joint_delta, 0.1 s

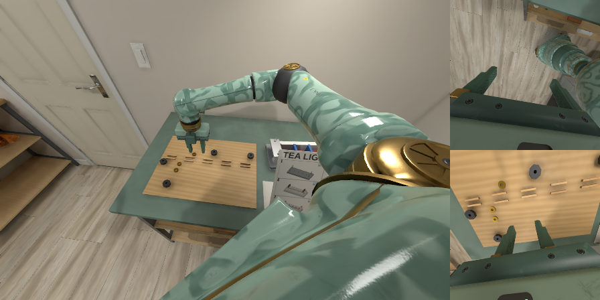R joints 89 38 -100 92 114 -93 123, 488 -200 1013, -1 0 -100, -65 -76 0, 41. L joints 106 68 -84 127 148 -125 60, 345 290 1196, 0 0 -100, -70 -72 0, 110. Torso joints 431. Base. Head -37 49. Camera 100 -47 1466, 53 -40 -75, -60 -80 0

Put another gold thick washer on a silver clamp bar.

R482383530363513481357500 L500500500500500501499500 B500500500 E500500
